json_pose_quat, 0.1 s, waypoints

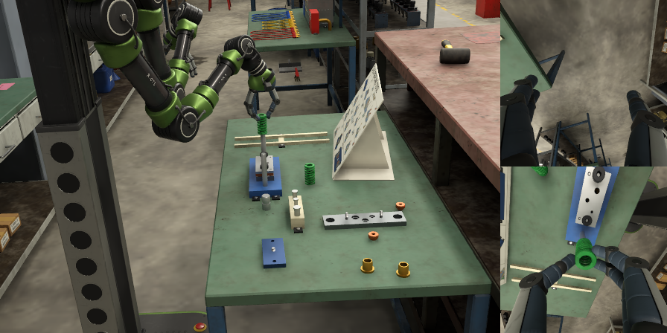R 426 225 190, -4 -1 -100, -94 -34 4, 23, tips 0 -19 145, 12 20 146, -12 21 146. L 101 619 254, -6 15 -99, -91 39 12, 126, tips 0 75 145, 12 -74 147, -12 -74 147. Base. Camera 452 -1563 822, -4 91 -41, 100 1 -6
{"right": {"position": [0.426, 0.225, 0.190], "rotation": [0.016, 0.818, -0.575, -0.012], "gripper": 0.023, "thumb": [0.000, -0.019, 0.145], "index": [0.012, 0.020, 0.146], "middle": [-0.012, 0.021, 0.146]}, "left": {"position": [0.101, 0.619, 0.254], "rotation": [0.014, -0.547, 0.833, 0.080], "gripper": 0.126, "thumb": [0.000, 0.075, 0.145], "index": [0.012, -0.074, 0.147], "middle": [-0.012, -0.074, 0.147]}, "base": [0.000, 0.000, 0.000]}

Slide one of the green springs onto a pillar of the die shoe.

{"right": {"position": [0.426, 0.225, 0.143], "rotation": [0.015, 0.816, -0.577, -0.014], "gripper": 0.008, "thumb": [0.000, -0.005, 0.140], "index": [0.012, 0.008, 0.142], "middle": [-0.012, 0.009, 0.141]}, "left": {"rotation": [0.015, -0.547, 0.833, 0.083]}, "base": [0.000, 0.000, -0.001]}
